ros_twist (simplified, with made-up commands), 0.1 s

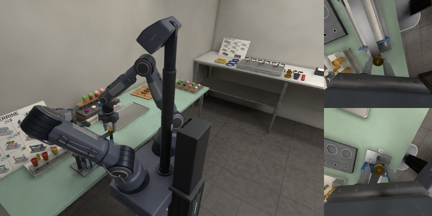R 410 -36 139, 0 0 -100, -92 -40 0, 44. L 407 208 141, 1 0 -100, -91 42 -1, 29. Base. Camera -411 613 888, 48 -72 -50, -82 -57 3

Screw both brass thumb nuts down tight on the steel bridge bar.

right_twist: {linear: {x: 0.000, y: -0.005, z: -0.001}, angular: {x: 0.02, y: 0.00, z: 1.55}}
right_gripper: {position: 0.044}
left_twist: {linear: {x: 0.000, y: 0.000, z: 0.000}, angular: {x: 0.00, y: 0.00, z: 0.00}}
left_gripper: {position: 0.000}
cmd_vel: {linear: {x: 0.000, y: 0.000}, angular: {z: 0.00}}
